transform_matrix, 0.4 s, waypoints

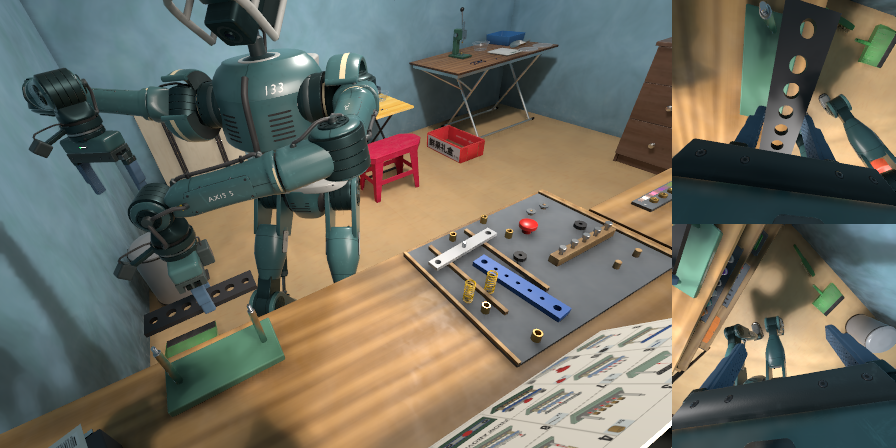R 329 -255 310, 0 0 -100, 0 -100 0, 110. L 480 -16 161, 0 1 -100, -78 -63 0, 50. Base. Camera 829 379 623, -76 -24 -60, -21 97 -13
right matrix: 1.000 0.001 0.000 0.329 0.001 -1.000 0.000 -0.255 0.000 0.000 -1.000 0.310; gripper: 0.110
left matrix: 0.626 -0.780 -0.004 0.480 -0.780 -0.626 0.011 -0.016 -0.011 -0.004 -1.000 0.161; gripper: 0.050
base: 0.000 0.000 0.000

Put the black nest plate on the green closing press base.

right matrix: 1.000 0.000 0.000 0.329 0.000 -1.000 0.000 -0.255 0.000 0.000 -1.000 0.310
left matrix: 0.625 -0.780 -0.004 0.520 -0.780 -0.625 0.011 0.003 -0.011 -0.004 -1.000 0.155; gripper: 0.041
